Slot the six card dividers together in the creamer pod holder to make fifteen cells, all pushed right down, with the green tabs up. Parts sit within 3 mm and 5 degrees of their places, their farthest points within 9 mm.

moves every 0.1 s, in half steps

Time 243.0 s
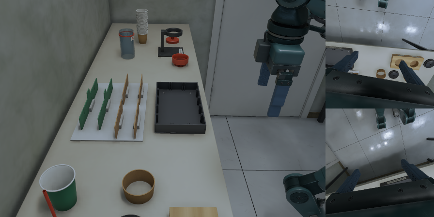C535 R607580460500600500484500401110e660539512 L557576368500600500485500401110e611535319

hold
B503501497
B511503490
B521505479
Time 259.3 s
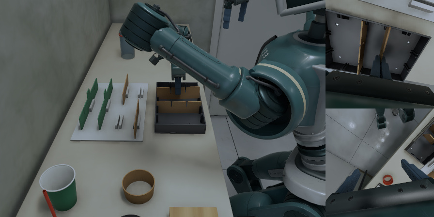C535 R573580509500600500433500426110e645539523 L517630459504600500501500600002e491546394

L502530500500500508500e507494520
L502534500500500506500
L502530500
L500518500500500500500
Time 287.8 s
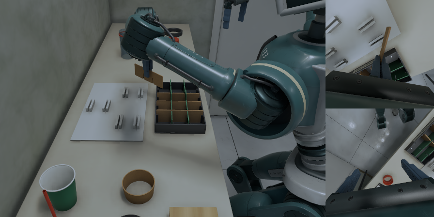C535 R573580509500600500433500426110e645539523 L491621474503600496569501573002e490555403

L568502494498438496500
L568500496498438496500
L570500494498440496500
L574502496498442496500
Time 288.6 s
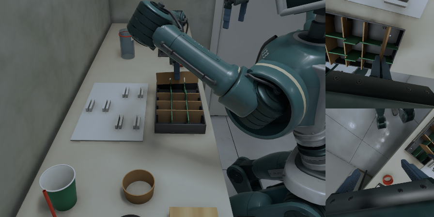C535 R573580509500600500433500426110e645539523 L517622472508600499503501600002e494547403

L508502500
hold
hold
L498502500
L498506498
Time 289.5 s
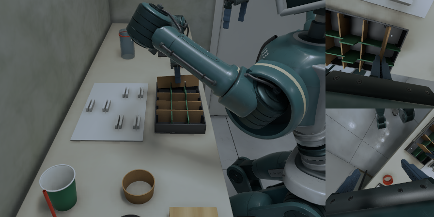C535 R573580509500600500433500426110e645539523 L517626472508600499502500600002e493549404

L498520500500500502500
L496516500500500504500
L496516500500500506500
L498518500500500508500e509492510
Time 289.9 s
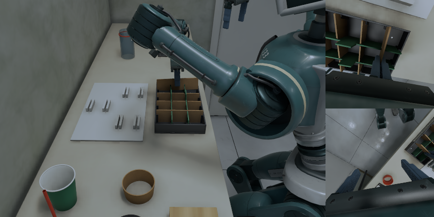C535 R573580509500600500433500426110e645539523 L517629472506600500502500600002e493549405

L500526500501500510500
L502534500501500510500
L502536500
L500534500
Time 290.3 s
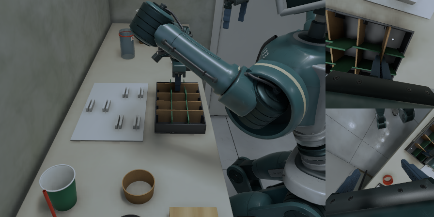C535 R573580509500600500433500426110e645539523 L517635472500600500502500600002e495549407

L500526500
L500518500
L500512500
hold
hold
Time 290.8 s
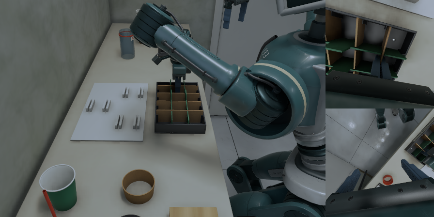C535 R573580509500600500433500426110e645539523 L518636472500600500502500600002e495550408

L500506500500500500513
L500502500
L500498500
L500492500500500500509
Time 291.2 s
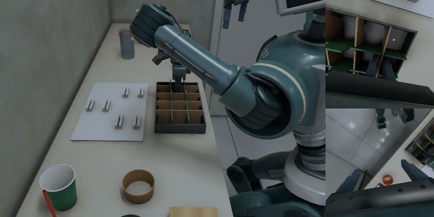C535 R573580509500600500433500426110e645539523 L518637472500600500502500600020e495550408

L500480500
L500466500
L500446500
L500430500500500500536
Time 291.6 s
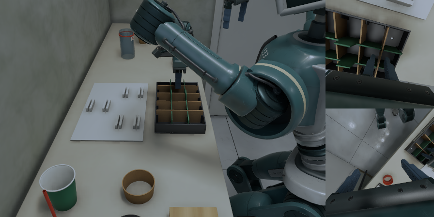C535 R573580509500600500433500426110e645539523 L518628472500600500502500600029e495547406

L500416500
L500408500
L500412500
L500424500
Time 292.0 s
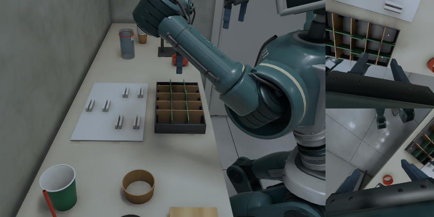C535 R573580509500600500433500426110e645539523 L517609472500600500502500600060e498540402

L500444500
L500464500
L500484500
hold
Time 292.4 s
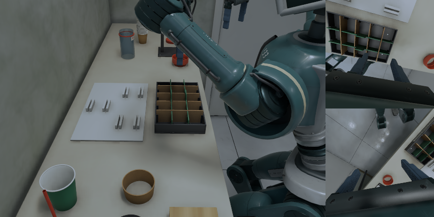C535 R573580509500600500433500426110e645539523 L517603472500600500502500600060e499538400

hold
hold
hold
hold
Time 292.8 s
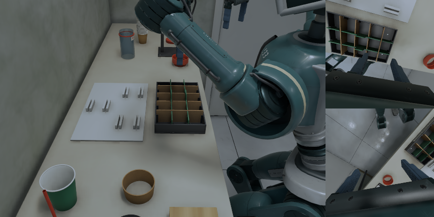C535 R573580509500600500433500426110e645539523 L517603472500600500502500600060e499538400

L500500500
hold
hold
hold
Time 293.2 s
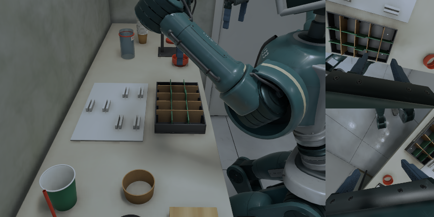C535 R573580509500600500433500426110e645539523 L517603472500600500502500600060e499538400

done
